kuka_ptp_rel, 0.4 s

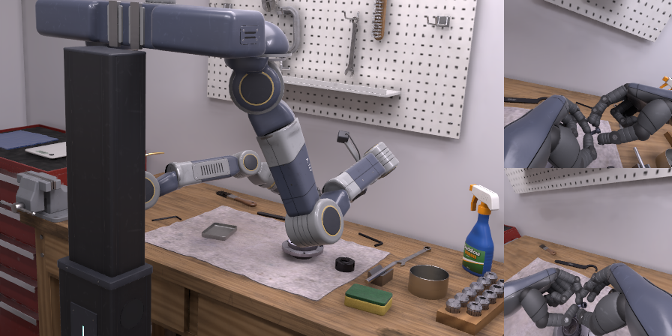R joints 53 28 -52 84 67 -72 -2, 506 -144 170, -19 65 -73, 97 25 -2, 17, tips 15 31 124, 24 63 126, 6 63 125, -10 40 66, -21 39 59. L joints 92 -21 -111 85 3 -33 41, 503 -131 148, 19 -78 -59, -97 -24 0, 0, tips 17 -38 106, 19 -53 108, 7 -44 64, -10 -42 57, -22 -41 52. Torso joints 789. Base. Camera -932 -956 677, 78 57 -26, 60 -80 4

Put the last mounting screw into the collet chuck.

R: GRIP(3.7)
R: SET_thumb({thumb_x 0.0, thumb_y 1.5, thumb_z 0.1})
R: SET_index({index_x 0.1, index_y -6.9, index_z -0.1})
R: SET_middle({middle_x 0.0, middle_y -6.9, middle_z 0.1})
